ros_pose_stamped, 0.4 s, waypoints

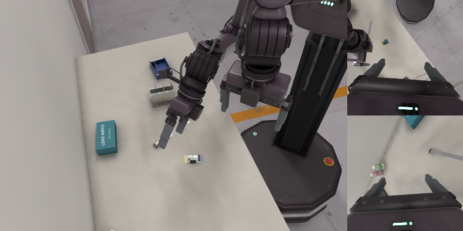R 536 -288 152, 54 -17 -82, -84 -7 -54, 110. L 503 -97 310, 0 0 -100, 0 100 0, 110. Camera 945 2 850, -52 -36 -77, -49 87 -7
right_pose: {position: {x: 0.5358, y: -0.2883, z: 0.1517}, orientation: {x: -0.682, y: 0.668, z: -0.264, w: 0.137}}
right_gripper: {position: 0.1100}
left_pose: {position: {x: 0.5034, y: -0.0967, z: 0.3098}, orientation: {x: 0.000, y: -1.000, z: -0.001, w: 0.001}}
left_gripper: {position: 0.1100}

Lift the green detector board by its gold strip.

right_pose: {position: {x: 0.4987, y: -0.2775, z: 0.1111}, orientation: {x: -0.828, y: 0.539, z: -0.145, w: 0.055}}
left_pose: {position: {x: 0.5033, y: -0.0967, z: 0.3100}, orientation: {x: 0.000, y: -1.000, z: 0.000, w: 0.000}}
